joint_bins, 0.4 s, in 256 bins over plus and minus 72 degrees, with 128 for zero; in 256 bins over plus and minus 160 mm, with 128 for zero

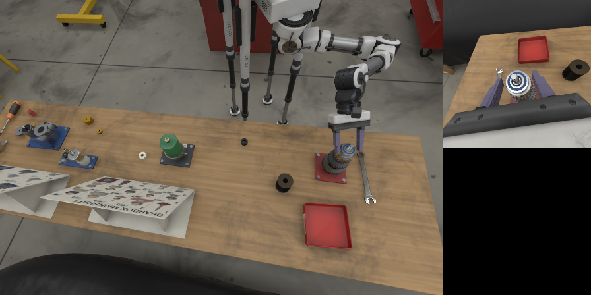R joints -61 86 67 129 119 80 -52, 761 -38 993, 75 -17 -64, -23 -97 -1, 60. Torso joints 539. Base. Camera 943 -468 1715, -43 5 -90, 32 94 -10

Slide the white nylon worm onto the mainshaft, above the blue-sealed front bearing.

125 129 125 132 125 130 127 139 128 128 128 128
